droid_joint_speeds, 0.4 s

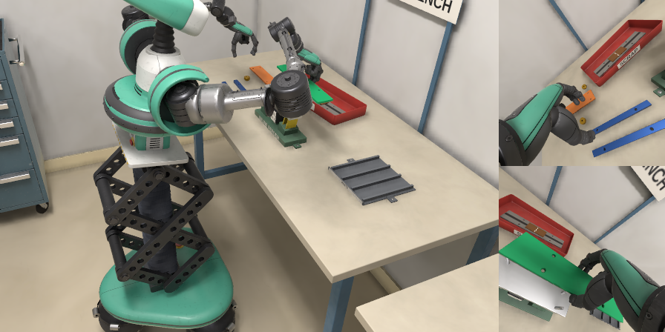R joints 116 42 -88 113 72 -86 72, 507 -77 1075, 1 0 -100, 100 -1 1, 51, tips 15 11 125, 24 77 125, 7 77 125, -10 42 56, -22 42 51. L joints 102 91 -81 124 77 -70 35, 465 342 1022, 0 0 -100, -100 1 0, 64, tips 15 -7 124, 24 -86 126, 6 -86 126, -10 -40 66, -21 -39 60. Torso joints 228. Base. Camera -258 -1314 1750, 34 74 -58, 92 -40 2

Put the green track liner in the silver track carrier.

[-0.01, -0.40, -0.03, 0.03, -0.05, -0.11, 0.42, 0.63, 0.000, 0.000, 0.000, 0.000, 0.000, 0.000, 0.000, 0.000, 0.000, 0.000, 0.000, 0.000, 0.000, 0.000, 0.000, 0.00, -0.01, 0.00, 0.00, 0.00, -0.01, 0.01, 0.33, 0.000, 0.000, 0.000, 0.000, 0.000, 0.000, 0.000, 0.000, 0.000, 0.000, 0.000, 0.000, 0.000, 0.000, 0.000, 0.000, 0.000, 0.000, 0.000]
